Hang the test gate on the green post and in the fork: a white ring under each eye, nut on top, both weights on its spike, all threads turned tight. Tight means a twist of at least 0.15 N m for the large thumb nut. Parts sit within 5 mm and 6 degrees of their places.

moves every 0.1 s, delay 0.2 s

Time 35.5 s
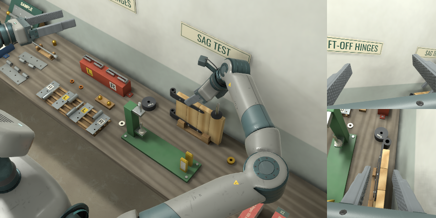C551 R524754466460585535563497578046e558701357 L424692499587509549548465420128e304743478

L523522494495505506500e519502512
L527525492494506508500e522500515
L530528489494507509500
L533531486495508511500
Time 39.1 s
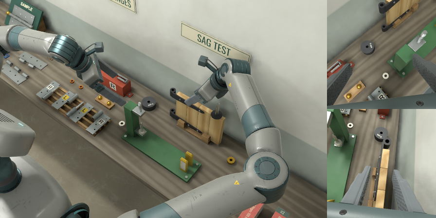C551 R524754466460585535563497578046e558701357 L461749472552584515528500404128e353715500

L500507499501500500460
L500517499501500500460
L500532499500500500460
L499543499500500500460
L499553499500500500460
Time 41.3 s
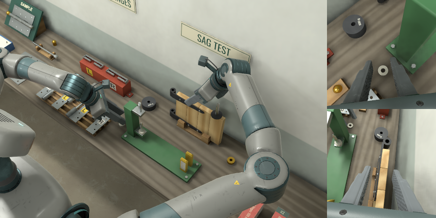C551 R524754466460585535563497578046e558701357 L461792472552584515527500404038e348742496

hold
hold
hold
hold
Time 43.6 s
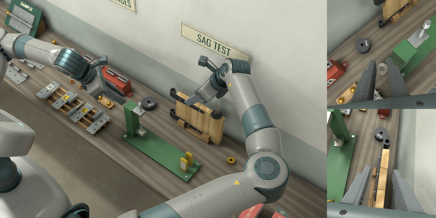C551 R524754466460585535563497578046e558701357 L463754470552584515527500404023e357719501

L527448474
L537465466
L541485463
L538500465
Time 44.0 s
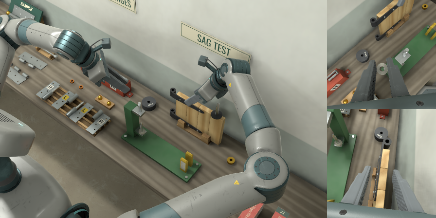C551 R524754466460585535563497578046e558701357 L471736463552584515526500404023e371706500

L527512475
L515517484
L506514492
L501508497
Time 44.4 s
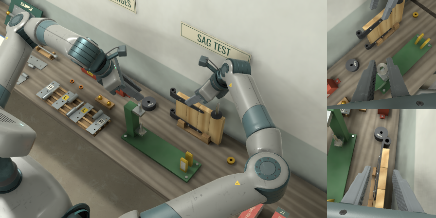C551 R525754466460585535563497578046e558701357 L481738454552584515527501404023e386705498

hold
hold
hold
hold
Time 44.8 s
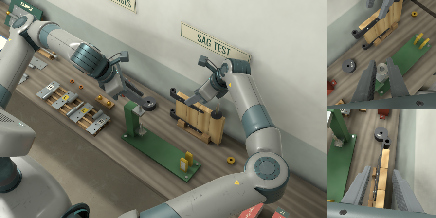C551 R524754466460585535563497578046e558701357 L481740453552584515526500404023e387707498

hold
hold
L499499500
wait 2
L499502500
L498505500500500499500
L498507500
L499509500
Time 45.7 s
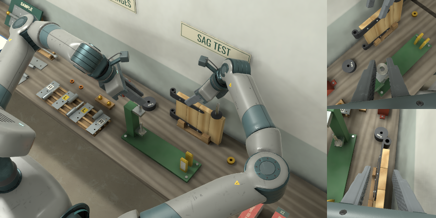C551 R524754466460585535563497578046e558701357 L482741453552584515526500404023e386707498

L499513499
L499518499
L499522499
L499523499
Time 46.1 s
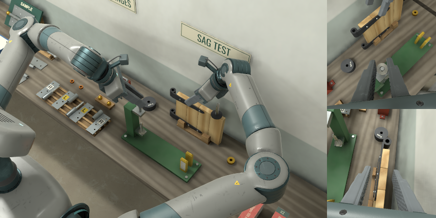C551 R524754466460585535563497578046e558701357 L481745453553584515526500404022e386710499

L499520500
L499516499
hold
L499504499500500500504
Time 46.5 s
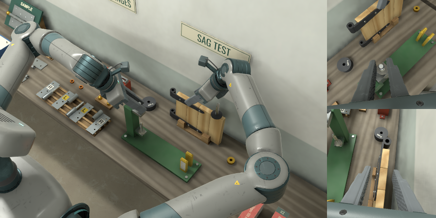C551 R524754466460585535563497578046e558701357 L482752453553583515526500404022e385715499

hold
hold
hold
hold
hold
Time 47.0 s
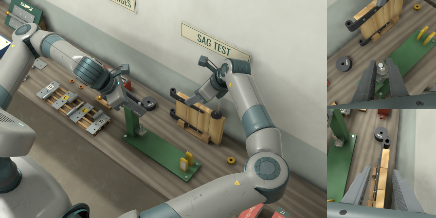C551 R524754466460585535563497578046e558701357 L481753453553584514526500404021e385716499

L499499499500500500513
hold
hold
hold
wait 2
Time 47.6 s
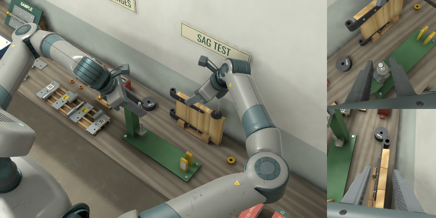C551 R524754466460585535563497578046e558701357 L481753453553584514526500404034e385716499

L495492499
L490484499
L483472501500499500500
R498500500 L478462505500498500500
R495506502 L476455515500497500500
R492514506 L475454524500496499500
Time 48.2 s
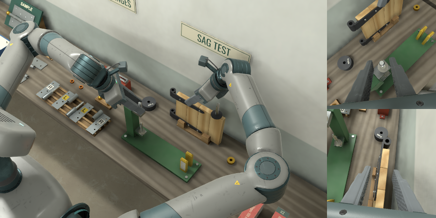C551 R524754466460585535563497578046e558701357 L478748454553583515527500404034e382711499

R488522509 L476461533500495499500
R486526511 L477469537500495499500
R486525510 L481480533500496500500
R489520508 L485487526501497500500
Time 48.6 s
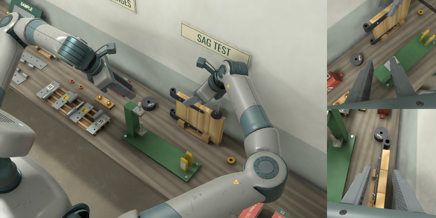C551 R522759468460585535563497578046e558704360 L471735461553583517531500405034e371704500

R493513504 L491493515501498500500
hold
hold
hold
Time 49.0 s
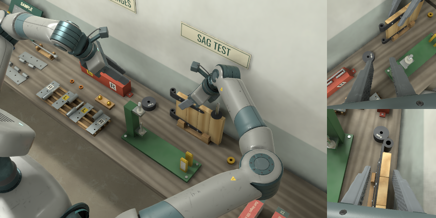C551 R519765470460585535563497578046e557706362 L467731470553583519534500406034e365704500

hold
R499499499
hold
R498499500 L500499498
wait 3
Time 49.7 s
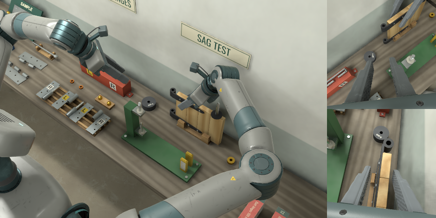C551 R519766471460585535563497578046e557706362 L467730470553583519534500406034e365704500

hold
R500499499500500500460
R500499499500500500460
R500499499500500500465
hold
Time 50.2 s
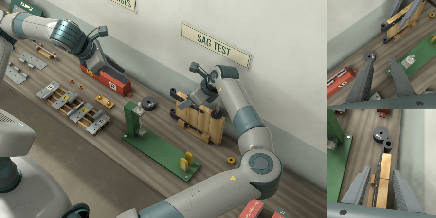C551 R519766471460585535563497578022e557706362 L467730470553583519534500406034e365704500

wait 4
R500499498
hold
hold
hold
R500490499 L492497505500499500500
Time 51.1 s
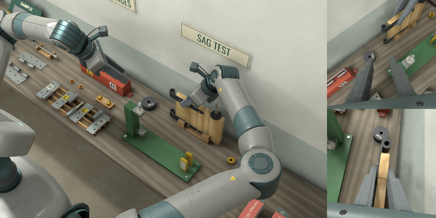C551 R519766471460585535563497578021e557706362 L467730470553583519534500406034e365704500

R500480499 L482494512500498500500
R499465498 L468489522500496499500e460500497
R496452496 L457485530500494499500e448500495
R490446489 L449483535501493499500e442501492
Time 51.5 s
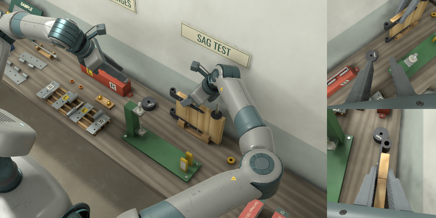C551 R519763471459584535563498578021e557706362 L464730473552583520535500407034e362704500

R482448481499499499500e498469492 L449484536501493499500e443503490
R473456471e501472485 L457486530e453503490
R466464463498500500500e503475480 L468489522500496500500
R462473458e504480478 L481493513
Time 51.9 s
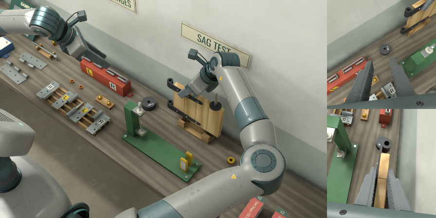C551 R514746466460585535562498578021e557695359 L448724485552582524543500409034e341704497

R462479458e504484479
R464486461499499501500e503487482
R467490465
R470495469499499500500
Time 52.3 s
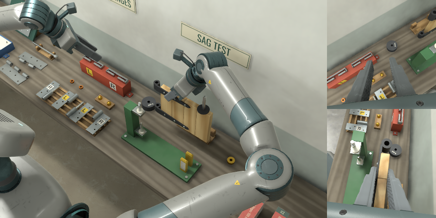C551 R503740456459585534563499578021e558691353 L443723489551582525544500410034e336704496

R472497472
R477501477
R484503483
R492503489
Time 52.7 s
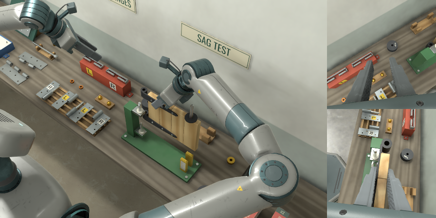C551 R492738446458585534563500578021e559687347 L443723489551582525544500410034e336704496

hold
hold
hold
hold
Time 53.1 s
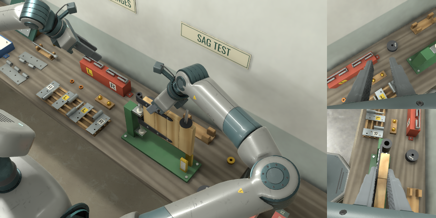C551 R490740443458584533562500578021e559687346 L443723489551582525544500410034e336704496

R499501498499500499500
R499505498
R499508499
R500509499
R500508499
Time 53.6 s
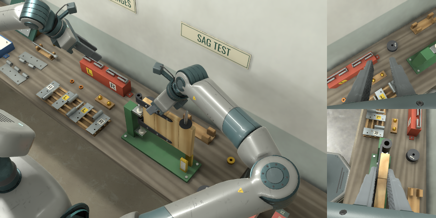C551 R490741443458585533562500578021e559688347 L443723489551582525544500410034e336704496

R500509498
R500511498
R500515498e501506502
R500517498e501506502
